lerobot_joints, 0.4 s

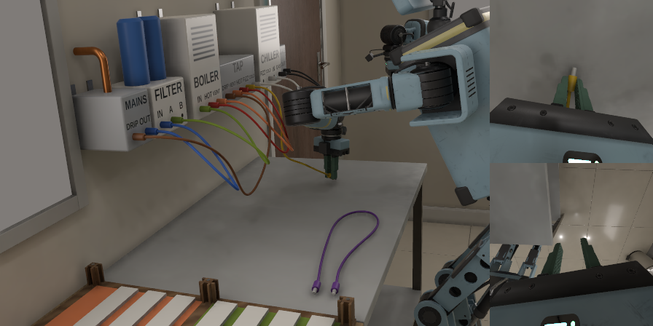R joints 138 77 -99 129 -77 96 -152, 368 -342 230, 0 1 -100, 43 -90 -1, 35. L joints 108 18 -102 101 78 -81 -18, 441 42 30, 2 6 -100, -97 24 0, 14. Torso joints 409. Base. Camera -355 1685 613, 55 -79 -28, -83 -55 -7
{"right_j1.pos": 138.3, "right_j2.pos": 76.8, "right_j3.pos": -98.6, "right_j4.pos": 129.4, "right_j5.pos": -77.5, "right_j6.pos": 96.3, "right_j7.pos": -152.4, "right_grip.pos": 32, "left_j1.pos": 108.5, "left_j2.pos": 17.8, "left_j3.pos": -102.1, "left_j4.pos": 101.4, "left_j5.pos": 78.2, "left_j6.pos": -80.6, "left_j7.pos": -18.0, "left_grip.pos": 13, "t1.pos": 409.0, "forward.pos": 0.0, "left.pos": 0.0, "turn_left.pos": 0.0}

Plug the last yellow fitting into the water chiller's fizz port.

{"right_j1.pos": 138.1, "right_j2.pos": 76.7, "right_j3.pos": -98.7, "right_j4.pos": 129.4, "right_j5.pos": -77.7, "right_j6.pos": 96.1, "right_j7.pos": -152.4, "right_grip.pos": 32, "left_j1.pos": 113.3, "left_j2.pos": 19.1, "left_j3.pos": -98.0, "left_j4.pos": 114.9, "left_j5.pos": 82.9, "left_j6.pos": -84.9, "left_j7.pos": -2.8, "left_grip.pos": 0, "t1.pos": 410.2, "forward.pos": 0.1, "left.pos": 0.0, "turn_left.pos": 0.0}
